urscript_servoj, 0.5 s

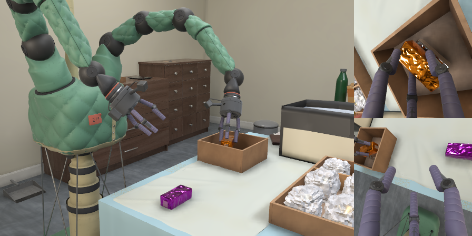R joints 12 18 40 95 107 21 18, 592 -135 182, 57 48 -66, 65 -76 1, 64. L joints 13 52 19 65 21 37 51, 675 168 90, 21 -49 -85, -96 6 -27, 48. Torso joints 260. Camera 1267 -861 440, -61 76 -23, 78 63 0
servoj([0.2162, 0.3200, 0.6900, 1.6614, 1.8641, 0.3657, 0.3228]) # right
rq_move(95) # right
servoj([0.2338, 0.9080, 0.3246, 1.1298, 0.3634, 0.6404, 0.8878]) # left
rq_move(135) # left
set_torso([0.260])

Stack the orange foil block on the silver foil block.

servoj([0.2446, 0.9730, 0.2657, 1.1539, 0.3854, 0.6121, 0.8541]) # left
rq_move(142) # left
